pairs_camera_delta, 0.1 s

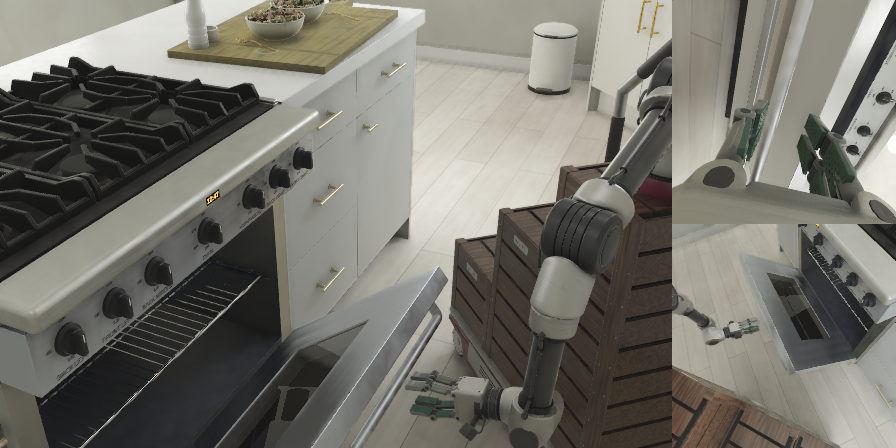R 172 349 1569, -87 -2 49, -20 -90 -39, 50. Camera 1556, -2 -87 -49

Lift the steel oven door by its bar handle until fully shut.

position x=-2 y=+1 z=+1
